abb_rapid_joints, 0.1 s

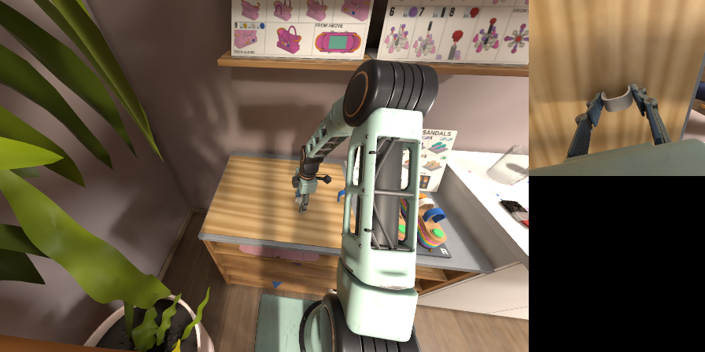R joints 1 40 7 108 -9 32 88, 499 39 44, 0 0 -100, -97 -25 0, 61. Torso joints 376. Base. Camera 0 144 714, 69 8 -72, 12 -99 0
MoveAbsJ [1.0,40.3,7.2,108.3,-9.2,31.9,88.0], vmax, fine, tool0;
g_MoveTo 60.7;
Set_torso [376.0];
Set_base [0.0,0.0,0.0];

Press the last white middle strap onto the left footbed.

MoveAbsJ [1.2,40.0,7.3,108.4,-9.1,32.1,87.8], vmax, fine, tool0;
g_MoveTo 51.5;
